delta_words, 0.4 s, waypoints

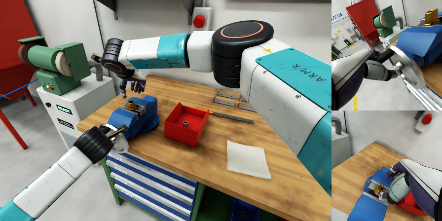R -148 326 581, -23 97 12, 44 0 90, 45, tips 15 17 122, 21 78 123, 4 78 123, -12 78 120, -27 80 107. L -236 468 421, 6 94 33, 74 18 -65, 65, tips 45 -33 124, 24 -115 113, 4 -110 122, -14 -96 119, -30 -87 105. Camera 1446, 0 59 81, 100 0 0

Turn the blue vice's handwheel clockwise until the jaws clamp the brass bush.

R down 1 away 2 tipaway 0t500500500i500501500m500500500r500500500l500499500 L right 3 up 3 away 7 tipaway 1 close 40t517435456i502485488m500470484r497461480l491471480
